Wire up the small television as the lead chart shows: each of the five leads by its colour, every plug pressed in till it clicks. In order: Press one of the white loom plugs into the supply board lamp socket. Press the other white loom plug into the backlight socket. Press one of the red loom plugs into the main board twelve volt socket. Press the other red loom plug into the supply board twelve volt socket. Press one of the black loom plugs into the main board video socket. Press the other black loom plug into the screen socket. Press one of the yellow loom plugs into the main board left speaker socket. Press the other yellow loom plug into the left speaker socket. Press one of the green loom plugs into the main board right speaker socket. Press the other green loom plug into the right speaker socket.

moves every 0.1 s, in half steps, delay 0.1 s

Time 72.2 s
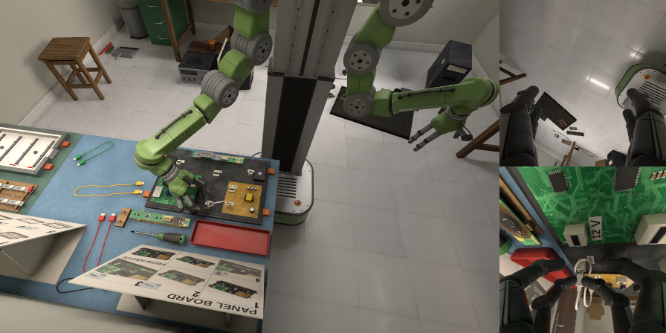C557 R459694342556578473532510594044t518470630i518530631m482505641r482484646e476626412 L676670398522596514405525479126t518574647i518426647m482426647r482574647e600642420

R504514507
R504516507
R502514507
R500514506
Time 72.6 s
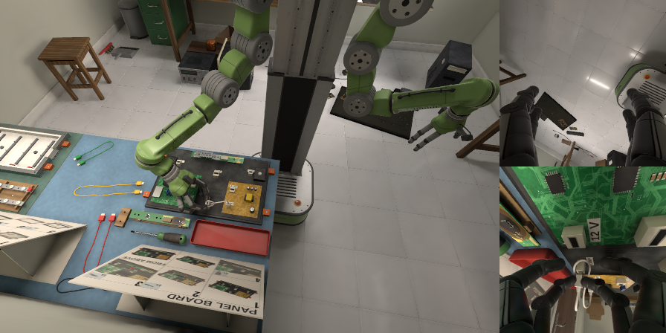C557 R459695343556578473532510594044t518470630i518530631m482504641r482483646e476626412 L676670398522596514405525479126t518574647i518426647m482426647r482574647e600642420

hold
hold
hold
hold
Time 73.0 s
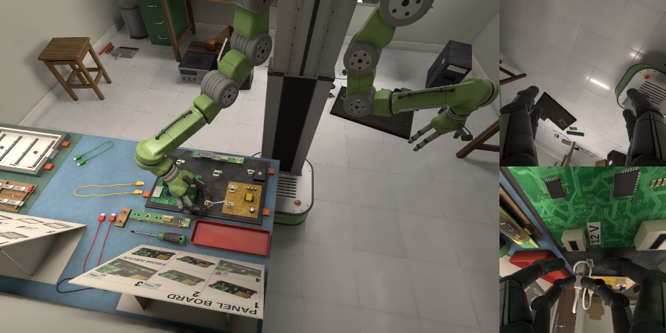C557 R458695343556578473532510594044t518470630i518530631m482503640r482483646e476626412 L676670398522596514405525479126t518574647i518426647m482426647r482574647e600642420

R509512505
hold
R507514506
hold
